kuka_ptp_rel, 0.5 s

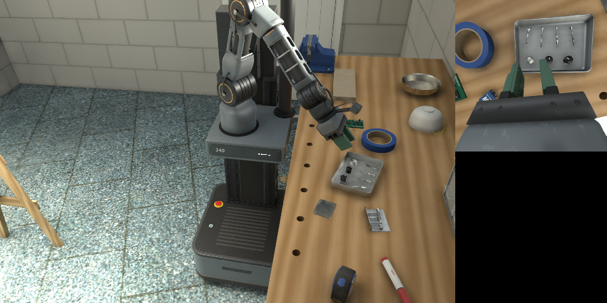R joints -56 7 128 -117 -16 -81, 275 397 970, 13 63 -77, 98 -19 1, 30. Torso joints 456. Camera 1310 310 1699, -77 -22 -60, -23 97 -6

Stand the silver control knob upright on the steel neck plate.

PTP_REL {A1 -0.19, A2 0.05, A3 0.31, A4 1.23, A5 -0.21, A6 -1.05}
